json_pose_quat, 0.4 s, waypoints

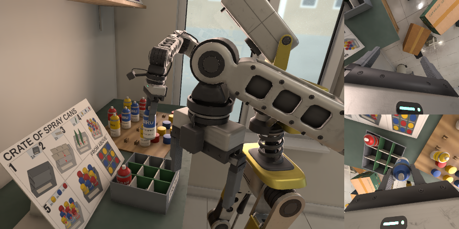R 449 -57 243, 14 3 -99, 19 -98 -1, 46. L 386 394 308, 0 0 -100, -57 82 0, 110. Base. Camera 496 709 566, -15 -91 -38, -99 14 6
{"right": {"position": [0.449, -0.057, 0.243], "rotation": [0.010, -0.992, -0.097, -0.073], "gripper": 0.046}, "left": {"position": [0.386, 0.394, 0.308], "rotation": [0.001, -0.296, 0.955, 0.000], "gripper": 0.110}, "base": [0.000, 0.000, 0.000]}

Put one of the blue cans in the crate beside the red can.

{"right": {"position": [0.481, 0.103, 0.231], "rotation": [0.017, -0.980, -0.182, -0.075], "gripper": 0.034}}
